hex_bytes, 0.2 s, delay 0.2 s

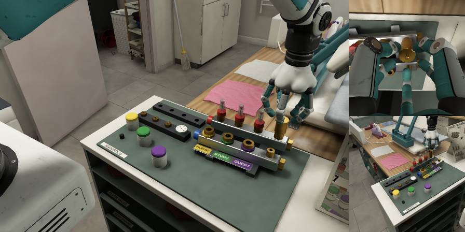R 288 400 585, 0 100 0, -1 0 -100, 44, tips 0 -29 147, 28 -9 147, 18 24 146, -18 24 146, -28 -9 147. Base. Camera 538, -2 56 83, 100 3 0

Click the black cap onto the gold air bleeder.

6097817D3804806541D098008218007E58098017EA7E28018137E6801824807801800800800
